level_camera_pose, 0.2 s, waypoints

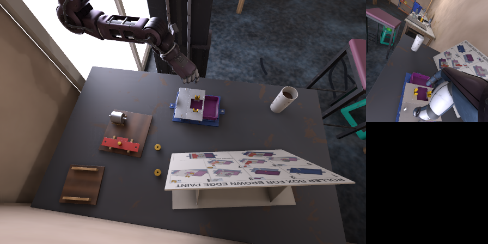R 12 553 436, 7 99 9, 82 0 -57, 36, tips 13 6 104, 13 73 105, 6 36 62, -8 34 55, -18 33 50. Base. Camera 694, -1 91 42, 100 1 0
R503638359507599509582500443036t500500500i500500500m500500500r500500500l500500500 B500500500

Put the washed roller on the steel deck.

R499636361510599511571501430036t500499500m500500499
